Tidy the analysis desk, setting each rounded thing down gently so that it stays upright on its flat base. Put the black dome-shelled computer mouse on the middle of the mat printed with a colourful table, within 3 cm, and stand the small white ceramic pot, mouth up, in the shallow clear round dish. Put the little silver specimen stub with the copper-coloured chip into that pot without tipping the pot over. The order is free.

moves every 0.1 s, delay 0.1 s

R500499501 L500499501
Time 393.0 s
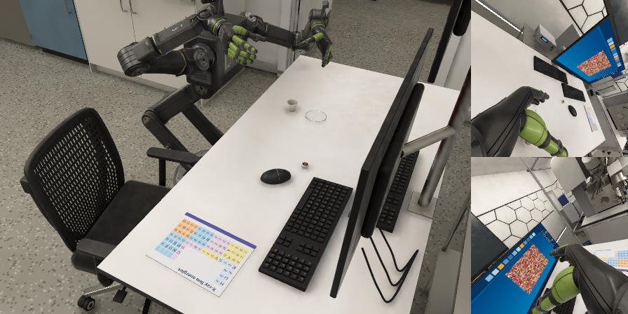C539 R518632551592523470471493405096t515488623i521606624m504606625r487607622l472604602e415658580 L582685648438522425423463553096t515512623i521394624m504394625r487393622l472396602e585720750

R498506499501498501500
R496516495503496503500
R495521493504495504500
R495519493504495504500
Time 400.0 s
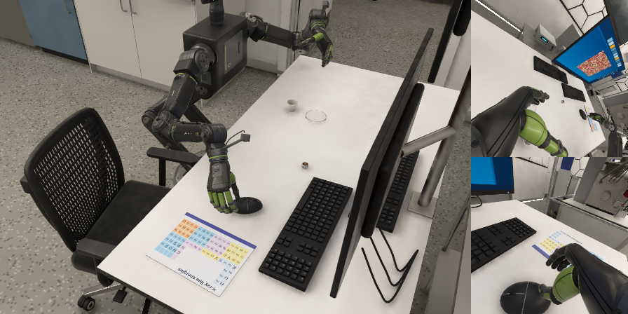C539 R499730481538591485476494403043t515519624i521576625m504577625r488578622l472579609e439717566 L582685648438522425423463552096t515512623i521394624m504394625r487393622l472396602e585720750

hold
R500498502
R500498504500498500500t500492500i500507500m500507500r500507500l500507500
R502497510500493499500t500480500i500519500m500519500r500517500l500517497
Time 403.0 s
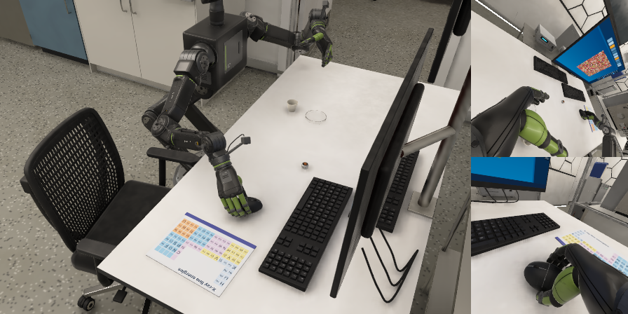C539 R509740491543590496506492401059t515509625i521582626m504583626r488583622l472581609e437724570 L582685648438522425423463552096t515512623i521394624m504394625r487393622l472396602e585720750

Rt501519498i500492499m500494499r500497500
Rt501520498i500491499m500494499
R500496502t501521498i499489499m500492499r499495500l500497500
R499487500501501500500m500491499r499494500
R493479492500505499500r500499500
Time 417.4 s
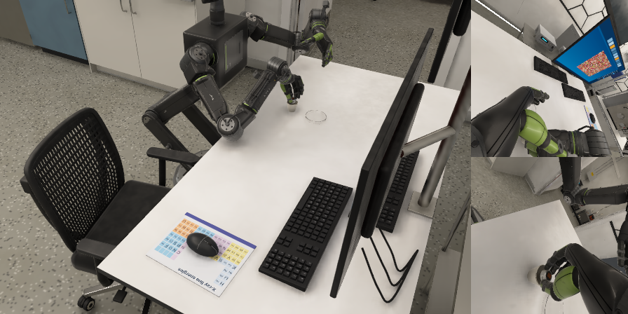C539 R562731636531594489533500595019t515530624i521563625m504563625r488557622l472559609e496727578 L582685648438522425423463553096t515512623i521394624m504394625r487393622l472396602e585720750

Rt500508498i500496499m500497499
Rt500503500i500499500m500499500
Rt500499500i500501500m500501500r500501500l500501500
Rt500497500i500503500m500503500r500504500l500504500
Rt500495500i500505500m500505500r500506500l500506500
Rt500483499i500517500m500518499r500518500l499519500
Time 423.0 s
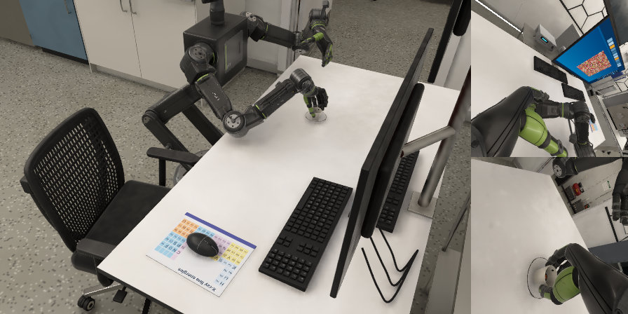C539 R585736620530594486542500591035t515521624i521570626m504571626r488565622l473566609e502725580 L582685648438522425423463553096t515512623i521394624m504394625r487393622l472396602e585720750

hold
hold
hold
hold
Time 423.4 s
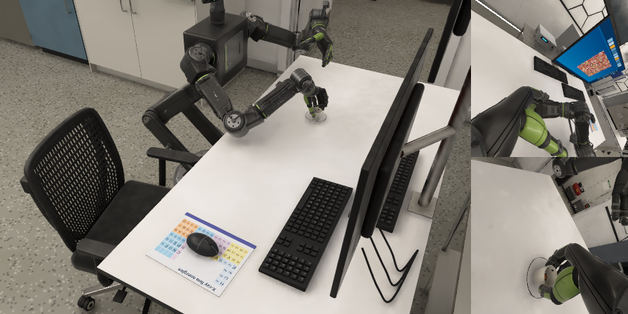C539 R585736620530594486542500591035t515521624i521570626m504571626r488565622l473566609e502725580 L582685648438522425423463553096t515512623i521394624m504394625r487393622l472396602e585720750

Rt501508499i500497499m500497499r500500499
Rt500501500i500499500m500499500r500500499
Rt500498500i500502500m500502500r500502500l500502500
Rt500496500i500504500m500504500r500504501l500504500
Rt500493500i500509500m500509500r500507501l500512500
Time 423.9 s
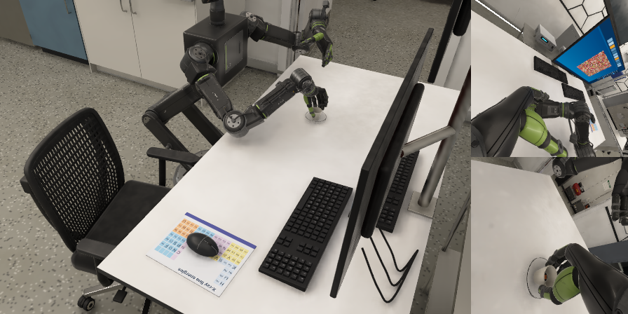C539 R585735620530594486542500591038t515519625i521572626m503572626r487566621l473567609e502725580 L582685648438522425423463553096t515512623i521394624m504394625r487393622l472396602e585720750

Rt500488499i500514499m500513499r500519500l500516500
Rt500492500i500510500m500509499l500514500
Rt500496500r500511499
Rl500504500
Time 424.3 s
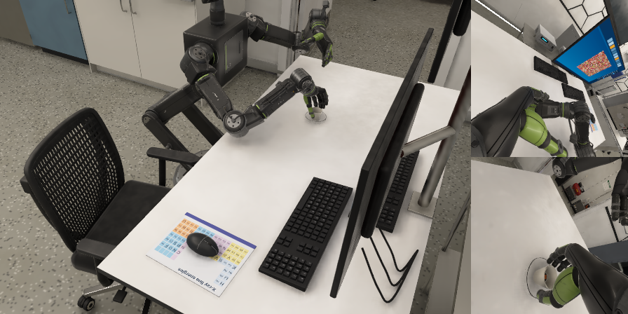C539 R585735620530594486542500591061t515509624i521584625m503584625r487583622l473584609e502724580 L582685648438522425423463553096t515512623i521394624m504394625r487393622l472396602e585720750

hold
R498497500
R499489500r500501500
R499480500
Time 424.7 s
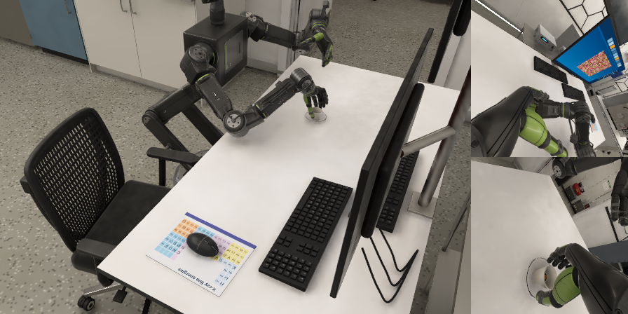C539 R585735620530594486542500591061t515509625i521585626m503584625r487584621l473586609e502724580 L582685648438522425423463553096t515512623i521394624m504394625r487393622l472396602e585720750

R498470499
R495464496
R491460489
R485461481
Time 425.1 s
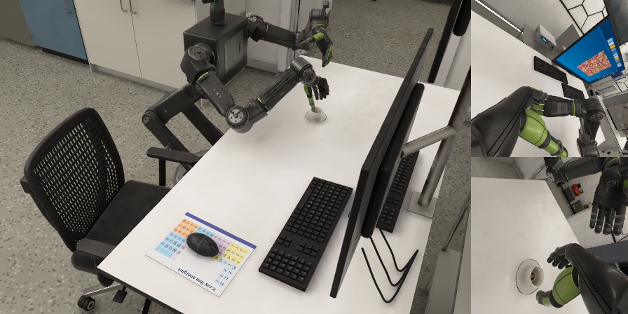C539 R583722619530594486542500591061t515509625i521585626m503584625r487585621l473586609e505718579 L582685648438522425423463553096t515512623i521394624m504394625r487393622l472396602e585720750

R481467476
R480475475
R483481479
R489487486
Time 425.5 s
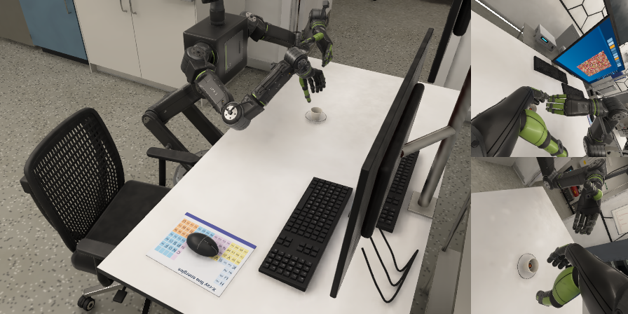C539 R576709609530594486542500591061t515509625i521585626m503584625r487585621l473586609e502711574 L582685648438522425423463553096t515512623i521394624m504394625r487393622l472396602e585720750

R494494493
hold
hold
hold
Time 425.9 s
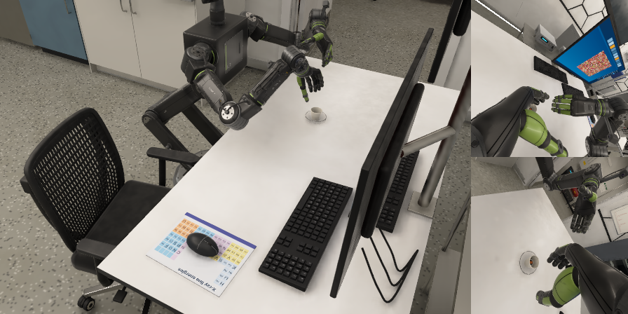C539 R574707606530594486542500591061t515509625i521585626m503584625r487585621l473586609e500710572 L582685648438522425423463552096t515512623i521394624m504394625r487393622l472396602e585720750

hold
hold
hold
hold
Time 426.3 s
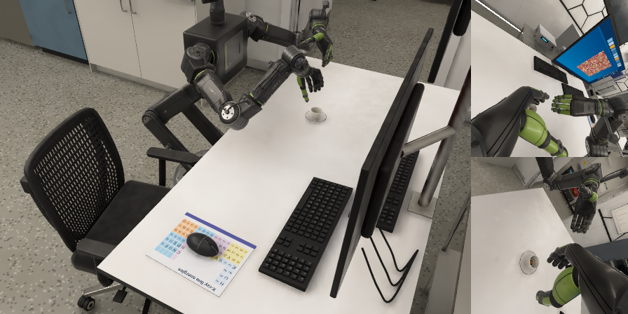C539 R574707606530594486542500591061t515509625i521585626m503584625r487585621l473586609e500710572 L582685648438522425423463553096t515512623i521394624m504394625r487393622l472396602e585720750

hold
hold
hold
hold
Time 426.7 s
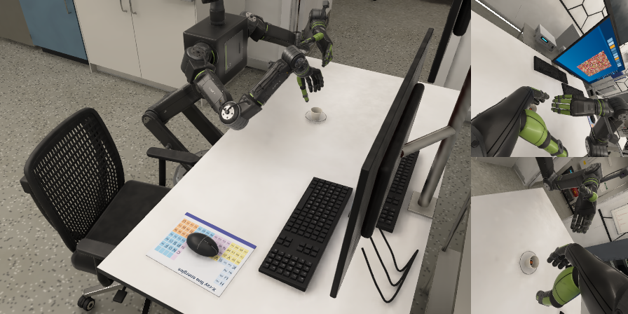C539 R574707606530594486542500591061t515509625i521585626m503584625r487585621l473586609e500710572 L582685648438522425423463553096t515512623i521394624m504394625r487393622l472396602e585720750

done
